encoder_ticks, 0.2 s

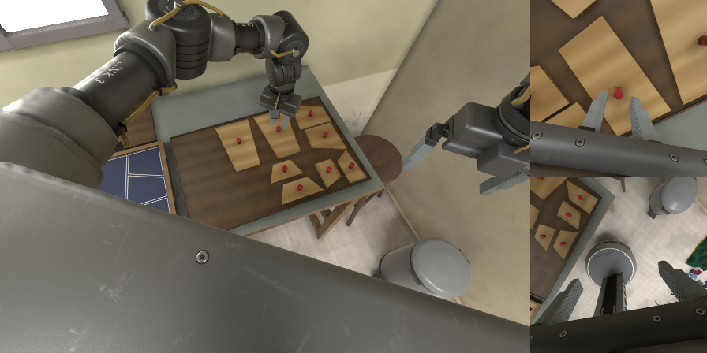R joints 132 32 -115 139 -62 22 -160, 370 -209 327, 0 0 -100, -8 -100 0, 110. L joints 82 7 -105 56 -72 2 132, 612 128 57, 0 0 -100, 15 99 0, 33. Torso joints 791. Base. Camera 111 19 667, 44 14 -89, 30 -95 0
3555,2410,740,3633,1340,2303,224,110,2977,2126,851,2687,1230,2068,3551,33,791,0,0,2048

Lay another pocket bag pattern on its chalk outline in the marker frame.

3555,2410,740,3632,1340,2303,224,110,2964,2122,846,2671,1242,2066,3541,33,791,0,0,2048
